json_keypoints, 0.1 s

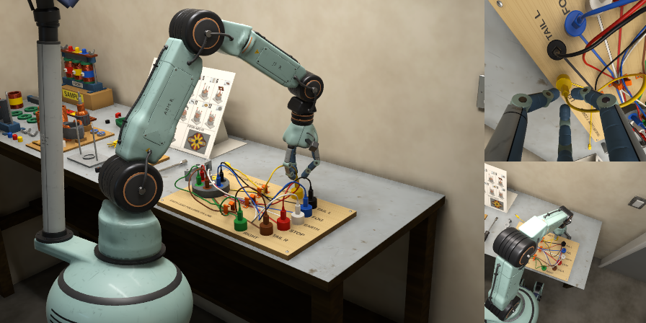R 427 -172 89, -3 9 -100, -37 92 10, 22, tips 0 -19 147, 17 9 147, -17 9 146. Base. Camera -943 -977 782, 75 54 -38, 57 -82 -5
{"arm": {"points": [430.8, -182.2, 208.4, 434.7, -190.9, 87.0, 419.0, -152.1, 91.0], "thumb": [0.0, -18.8, 146.5], "index": [16.7, 9.2, 146.7], "middle": [-16.9, 9.2, 146.4]}, "base": [0.0, 0.0, 0.000]}

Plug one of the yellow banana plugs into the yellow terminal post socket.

{"arm": {"points": [429.4, -182.6, 207.5, 432.2, -188.7, 86.3, 418.5, -154.7, 89.8], "thumb": [0.0, -13.8, 146.5], "index": [11.7, 7.2, 146.7], "middle": [-12.9, 7.2, 146.4]}}
